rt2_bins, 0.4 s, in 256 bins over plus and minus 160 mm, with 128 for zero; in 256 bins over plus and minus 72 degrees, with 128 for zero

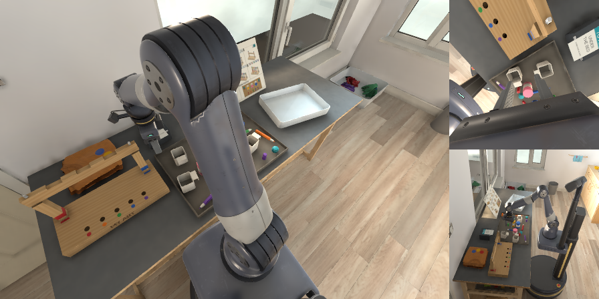R 487 102 249, -1 1 -100, 99 -12 -1, 44. Base. Camera 4 116 784, 51 -31 -80, -52 -86 0

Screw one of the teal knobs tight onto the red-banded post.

0 108 44 108 128 128 113 152 128 128 128
